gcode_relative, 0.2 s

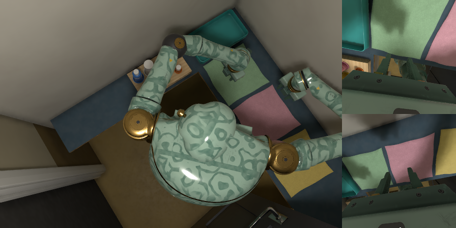R 360 -315 204, 0 0 -100, -70 -71 0, 46. L 408 -67 143, 0 1 -100, -70 -71 -1, 43. Base. Camera -47 118 1472, 15 3 -99, 22 -97 1

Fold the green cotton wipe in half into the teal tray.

T1 G91 G1 X-0.1 Y0.0 Z-17.9
